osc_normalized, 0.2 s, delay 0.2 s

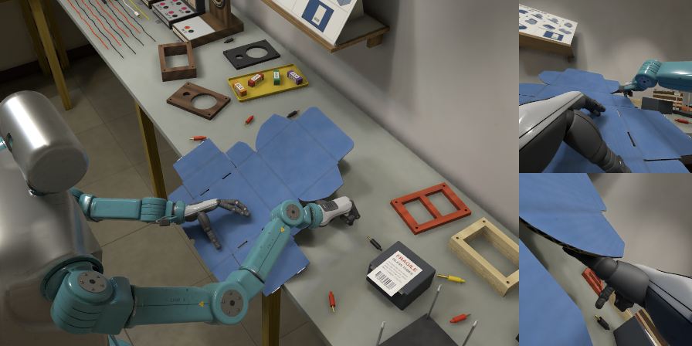R 808 -232 826, 50 -26 -83, 84 -9 53, 8, tips 123 19 42, 21 42 118, 5 40 64. L 539 -46 790, 36 -81 -47, -89 -16 -42, 96, tips 13 12 123, 21 -106 124, 5 -107 124. Base. Camera 96 -887 1969, 38 59 -71, 84 -54 -1

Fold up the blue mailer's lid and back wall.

[0.000, 0.000, 0.000, 0.000, 0.000, 0.000, 0.94, -0.007, 0.020, 0.011, 0.000, 0.000, 0.000, 0.000, 0.000, 0.000, 0.007, 0.000, 0.016, -0.018, 0.192, -0.007, -1.00, 0.000, 0.000, 0.000, 0.000, 0.000, 0.000, 0.000, 0.000, 0.000, 0.000, 0.000, 0.000]
